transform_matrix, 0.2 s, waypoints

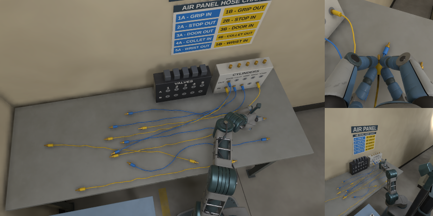R 521 -288 77, 18 -71 -68, -81 29 -51, 15, tips 0 -16 158, 15 0 158, 0 18 158, -18 0 158. Base. Camera 176 332 1226, 43 -16 -89, -33 -94 1
matrix: -0.563 -0.808 0.176 0.521 -0.642 0.293 -0.708 -0.288 0.520 -0.511 -0.684 0.077; gripper: 0.015; thumb: 0.000 -0.016 0.158; index: 0.015 0.000 0.158; middle: 0.000 0.018 0.158; ring: -0.018 0.000 0.158
base: 0.000 0.000 0.000

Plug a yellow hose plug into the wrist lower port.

matrix: -0.378 -0.852 0.362 0.552 -0.772 0.074 -0.632 -0.310 0.511 -0.519 -0.685 0.086; gripper: 0.000; middle: 0.000 0.000 0.149; ring: 0.000 0.000 0.149
